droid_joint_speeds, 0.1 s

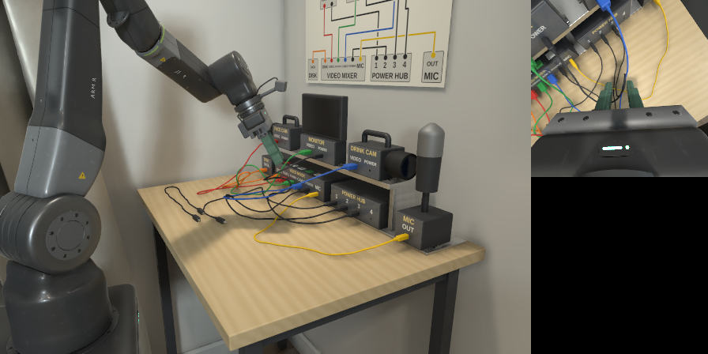R joints -42 25 94 -31 53 83, 519 215 170, 42 -18 -89, -40 -92 0, 26. Torso joints 369. Base. Camera 207 -629 375, 30 91 -27, 95 -32 -3

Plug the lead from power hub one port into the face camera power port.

[-0.67, 0.11, 0.02, 0.14, 0.72, 1.72, 0.77, 0.000, 0.000, 0.000, 0.00]
